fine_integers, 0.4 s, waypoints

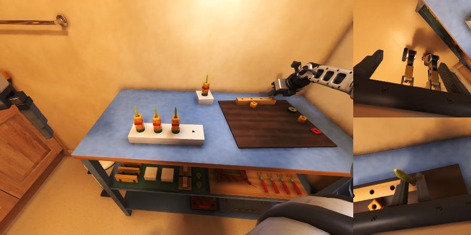R 447 -752 885, 55 -27 -79, -43 -90 0, 16. L 397 169 1054, 0 0 -100, 0 -100 0, 110. Camera 116 -38 1251, 68 -34 -65, -44 -90 0
44678,-75246,88511,27674,-6255,9528,1645,39724,16935,105360,-31415,-1,2,11000

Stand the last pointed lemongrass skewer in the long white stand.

44685,-75235,89010,27662,-6245,9512,704,39723,16933,105360,-31416,-1,3,11000
